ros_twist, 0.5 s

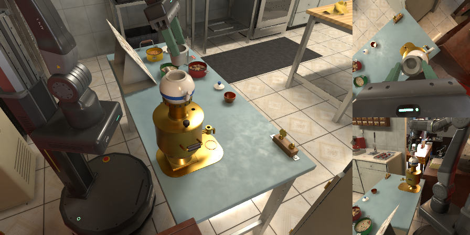R 476 -67 459, 33 -2 -94, -8 -100 -1, 57. Camera 567 -629 722, -14 72 -68, 99 15 -4

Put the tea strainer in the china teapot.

twist: {linear: {x: -0.008, y: -0.033, z: -0.030}, angular: {x: -0.01, y: 0.01, z: -0.09}}
gripper: {position: 0.051}
